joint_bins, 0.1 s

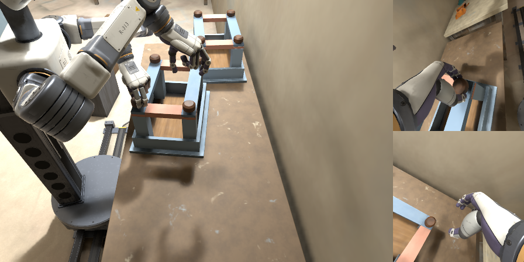R joints 140 53 -107 108 90 -92 69, 511 -260 389, 0 0 -100, 94 -33 0, 62, tips 15 8 125, 23 85 126, 6 85 125, -10 40 66, -21 39 60. L joints 86 4 -71 116 68 -81 43, 345 -166 228, 2 -2 -100, -40 92 -3, 39, tips 14 -19 124, 24 -73 125, 6 -74 125, -10 -43 55, -22 -42 51. Torso joints 550. Camera 380 -898 821, 16 67 -73, 97 -24 -1

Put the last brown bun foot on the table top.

128 128 128 128 128 128 128 165 128 128 128 128 128 128 128 128 128 128 128 128 128 128 128 127 128 128 127 130 129 123 64 128 128 128 128 128 128 128 128 128 128 128 128 128 128 128 128
